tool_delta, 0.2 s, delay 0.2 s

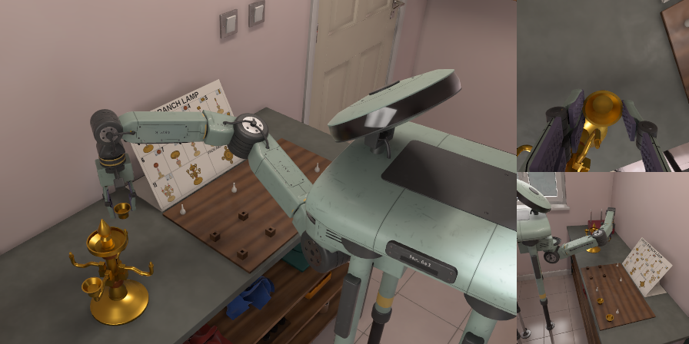R -349 894 1053, 1 100 0, 93 -1 37, 43. Base. Camera 1903, 1 59 81, 100 -2 0

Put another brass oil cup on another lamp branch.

R447400480501500490494 B500500500
